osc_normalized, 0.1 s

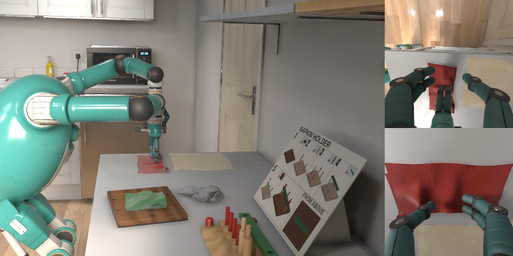R 489 -29 33, 1 0 -100, -1 100 0, 50, tips 0 -34 146, 12 33 147, -12 33 147. L 501 108 133, 0 0 -100, 100 -3 0, 52, tips 0 35 145, 12 -34 147, -12 -34 147. Base. Camera 305 -1797 559, 19 96 -22, 98 -18 3

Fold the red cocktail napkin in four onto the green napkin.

[-0.026, 0.005, -0.008, 0.000, 0.000, 0.000, 0.21, 0.000, 0.000, 0.000, 0.000, 0.000, 0.000, 0.000, 0.000, 0.000, 0.000, 0.000, 0.000, 0.000, 0.000, 0.000, 0.18, 0.000, 0.000, 0.000, 0.000, 0.000, 0.000, 0.000, 0.000, 0.000, 0.000, 0.000, 0.000]
